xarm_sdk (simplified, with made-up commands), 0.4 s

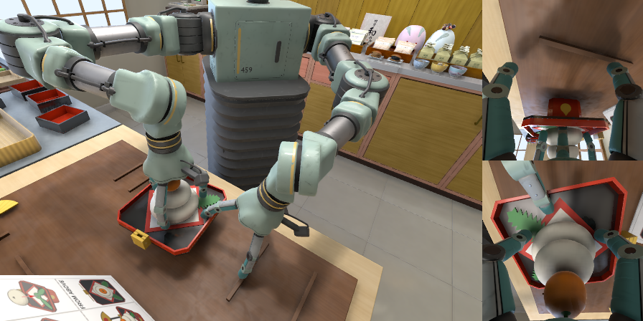R 450 -281 105, 1 0 -100, 18 -98 0, 108, tips 0 -61 147, 54 31 147, -54 31 147. L 531 -154 60, -20 -32 -93, 98 -7 -19, 142, tips 0 82 147, 71 -41 147, -72 -41 146. Base. Camera 825 -236 515, -75 20 -63, 22 97 5
right.set_servo_cartesian([450.4, -281.0, 104.9, 179.8, -0.4, 10.5])
right.set_gripper_position(648)
right.move_thumb(0.0, -61.3, 146.7)
right.move_index(54.2, 31.2, 146.9)
right.move_middle(-54.4, 31.3, 146.8)
left.set_servo_cartesian([530.9, -153.5, 59.8, -168.6, 19.0, 89.8])
left.set_gripper_position(850)
left.move_thumb(0.0, 81.9, 146.6)
left.move_index(71.1, -41.0, 146.5)
left.move_middle(-72.1, -41.2, 146.2)
base.move(0.0, 0.0, 0.0)

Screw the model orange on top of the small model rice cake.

right.set_servo_cartesian([449.5, -281.6, 132.4, 179.8, -0.4, 10.5])
right.set_gripper_position(658)
right.move_thumb(0.0, -62.7, 146.6)
right.move_index(54.8, 31.5, 146.9)
right.move_middle(-54.8, 31.6, 146.8)
left.set_servo_cartesian([530.5, -153.8, 58.9, -168.8, 18.7, 89.7])
left.move_thumb(0.0, 82.0, 146.6)
left.move_middle(-69.9, -40.2, 146.9)
